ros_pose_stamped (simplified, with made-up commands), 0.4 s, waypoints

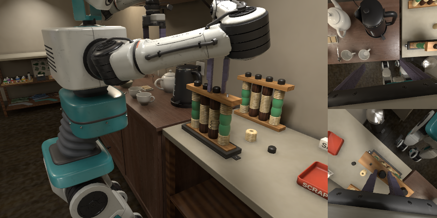R 412 -255 221, 0 0 -100, -47 88 0, 37. L 400 140 314, 0 0 -100, 0 -100 0, 128. Base. Camera -153 -771 443, 51 78 -37, 83 -56 -2
right_pose: {position: {x: 0.4119, y: -0.2550, z: 0.2212}, orientation: {x: 0.242, y: -0.970, z: 0.000, w: 0.001}}
right_gripper: {position: 0.0374}
left_pose: {position: {x: 0.3999, y: 0.1403, z: 0.3140}, orientation: {x: 1.000, y: 0.001, z: 0.000, w: 0.000}}
left_gripper: {position: 0.1280}
base: {forward: 0.0000, left: 0.0000, turn_left: 0.000}

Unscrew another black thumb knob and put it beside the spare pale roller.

right_pose: {position: {x: 0.4113, y: -0.2546, z: 0.2209}, orientation: {x: -0.219, y: -0.976, z: -0.001, w: 0.001}}
left_pose: {position: {x: 0.3997, y: 0.1414, z: 0.3141}, orientation: {x: 1.000, y: 0.001, z: 0.000, w: 0.000}}
base: {forward: -0.0002, left: 0.0000, turn_left: 0.000}
